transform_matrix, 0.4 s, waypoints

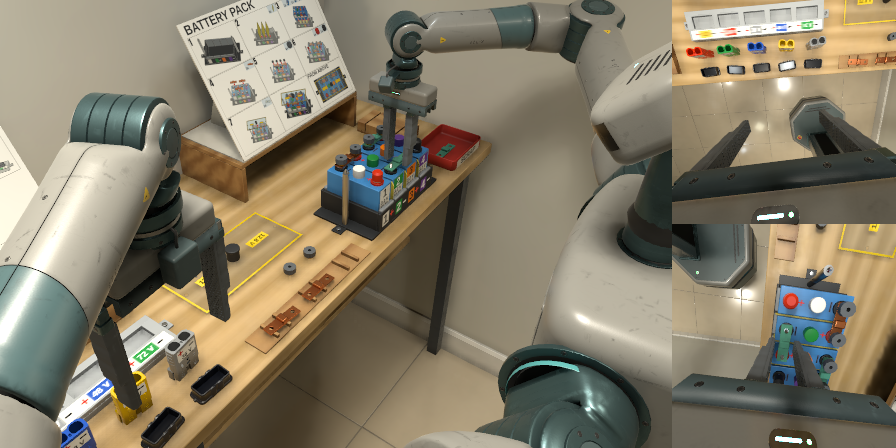R 542 -433 126, -1 0 -100, 100 -8 -1, 33. L 451 287 292, 0 0 -100, 0 -100 0, 128. Base. Camera 81 565 803, 41 -67 -62, -85 -53 0
right matrix: 0.079 0.997 -0.010 0.542 0.997 -0.079 0.004 -0.433 0.003 -0.011 -1.000 0.126; gripper: 0.033
left matrix: 1.000 0.001 -0.002 0.451 0.001 -1.000 0.000 0.287 -0.002 0.000 -1.000 0.292; gripper: 0.128
base: 0.000 0.000 0.000

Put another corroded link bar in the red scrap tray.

right matrix: 0.079 0.997 -0.010 0.542 0.997 -0.079 0.005 -0.433 0.004 -0.010 -1.000 0.126; gripper: 0.000
left matrix: 1.000 0.001 0.000 0.451 0.001 -1.000 -0.001 0.287 0.000 0.001 -1.000 0.292
